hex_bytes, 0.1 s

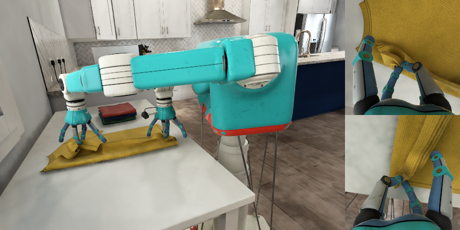R -42 330 731, 0 100 1, 19 -1 98, 0, tips 0 -7 123, 75 0 122, 0 6 123, -75 0 122. L -355 302 658, -8 100 3, 1 -3 100, 0, tips 0 5 123, 76 0 122, 0 -8 122, -84 0 118. Base. Camera 374, -2 32 95, 100 6 0

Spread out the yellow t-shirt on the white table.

8048088198027FA889FFF80080080080080080080080080080080080080C8238487FD80C857FFF800800800800800800800800800800800800800800800
